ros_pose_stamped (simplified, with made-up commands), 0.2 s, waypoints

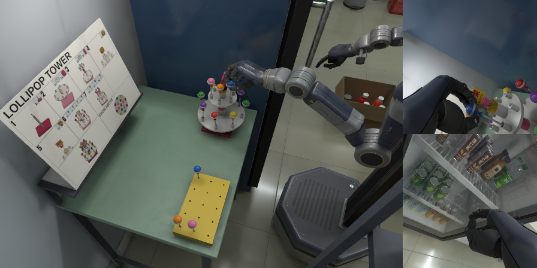R 261 -311 855, -2 -21 -98, 100 -7 0, 0, tips 33 78 95, 29 110 122, 6 40 64, -10 37 59, -22 38 55. L 551 182 1031, 62 16 -77, -75 41 -52, 17, tips 15 -31 124, 24 -63 125, 6 -64 125, -10 -43 56, -22 -41 51. Base. Camera 303 864 1652, 30 -55 -78, -89 -46 -1
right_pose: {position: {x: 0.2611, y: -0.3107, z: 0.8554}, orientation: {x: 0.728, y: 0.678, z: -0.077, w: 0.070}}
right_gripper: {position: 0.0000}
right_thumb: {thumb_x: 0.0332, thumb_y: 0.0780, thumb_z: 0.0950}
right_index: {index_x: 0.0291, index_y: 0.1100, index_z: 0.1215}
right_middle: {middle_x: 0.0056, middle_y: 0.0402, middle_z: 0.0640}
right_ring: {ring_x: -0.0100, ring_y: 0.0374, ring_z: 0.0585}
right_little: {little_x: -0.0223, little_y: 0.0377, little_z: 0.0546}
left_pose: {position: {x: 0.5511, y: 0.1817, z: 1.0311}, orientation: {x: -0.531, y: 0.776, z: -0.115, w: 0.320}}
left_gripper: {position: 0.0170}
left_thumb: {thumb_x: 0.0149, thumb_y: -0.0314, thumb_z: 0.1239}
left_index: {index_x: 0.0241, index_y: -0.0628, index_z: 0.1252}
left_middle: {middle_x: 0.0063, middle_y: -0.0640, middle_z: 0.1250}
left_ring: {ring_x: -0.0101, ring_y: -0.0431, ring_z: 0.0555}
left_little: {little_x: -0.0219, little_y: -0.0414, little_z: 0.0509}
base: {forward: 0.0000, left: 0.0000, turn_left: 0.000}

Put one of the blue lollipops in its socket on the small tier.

right_pose: {position: {x: 0.2612, y: -0.3108, z: 0.8554}, orientation: {x: 0.728, y: 0.678, z: -0.077, w: 0.070}}
right_thumb: {thumb_x: 0.0332, thumb_y: 0.0781, thumb_z: 0.0946}
right_index: {index_x: 0.0283, index_y: 0.1092, index_z: 0.1219}
right_middle: {middle_x: 0.0057, middle_y: 0.0407, middle_z: 0.0640}
right_ring: {ring_x: -0.0100, ring_y: 0.0374, ring_z: 0.0589}
right_little: {little_x: -0.0215, little_y: 0.0369, little_z: 0.0558}
left_pose: {position: {x: 0.5498, y: 0.1812, z: 1.0257}, orientation: {x: -0.535, y: 0.774, z: -0.114, w: 0.318}}
left_gripper: {position: 0.0017}
left_thumb: {thumb_x: 0.0154, thumb_y: -0.0436, thumb_z: 0.1205}
left_index: {index_x: 0.0229, index_y: -0.0563, index_z: 0.1230}
left_middle: {middle_x: 0.0063, middle_y: -0.0582, middle_z: 0.1225}
left_ring: {ring_x: -0.0102, ring_y: -0.0434, ring_z: 0.0553}
left_little: {little_x: -0.0215, little_y: -0.0414, little_z: 0.0509}
base: {forward: -0.0007, left: -0.0004, turn_left: 0.001}
